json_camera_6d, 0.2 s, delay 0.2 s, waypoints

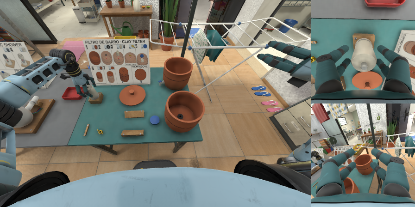R 367 -167 329, -48 -69 54, 86 -23 47, 36, tips 19 -26 131, 19 26 131, -19 26 131, -19 -26 131. L -406 -81 640, 0 55 83, -4 -83 55, 63, tips 19 40 131, 19 -40 131, -19 -40 131, -19 40 131. Base. Camera 589, 0 -55 -83
{"right": {"position": [0.367, -0.167, 0.329], "rotation": [0.197, -0.687, -0.699, 0.856, -0.228, 0.465], "gripper": 0.036, "thumb": [0.019, -0.026, 0.131], "index": [0.019, 0.026, 0.131], "middle": [-0.019, 0.026, 0.131], "ring": [-0.019, -0.026, 0.131]}, "left": {"position": [-0.406, -0.081, 0.640], "rotation": [-0.999, 0.035, -0.025, -0.043, -0.832, 0.554], "gripper": 0.063, "thumb": [0.019, 0.040, 0.131], "index": [0.019, -0.040, 0.131], "middle": [-0.019, -0.040, 0.131], "ring": [-0.019, 0.040, 0.131]}, "base": [0.000, 0.000, 0.000]}

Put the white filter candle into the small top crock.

{"right": {"position": [0.367, -0.167, 0.330], "rotation": [0.196, -0.687, -0.699, 0.853, -0.232, 0.467], "gripper": 0.036, "thumb": [0.019, -0.026, 0.131], "index": [0.019, 0.026, 0.131], "middle": [-0.019, 0.026, 0.131], "ring": [-0.019, -0.026, 0.131]}, "left": {"position": [-0.406, -0.082, 0.640], "rotation": [-0.999, 0.034, -0.026, -0.042, -0.836, 0.547], "gripper": 0.034, "thumb": [0.019, 0.023, 0.131], "index": [0.019, -0.024, 0.131], "middle": [-0.019, -0.024, 0.131], "ring": [-0.019, 0.024, 0.131]}, "base": [0.001, 0.000, 0.000]}
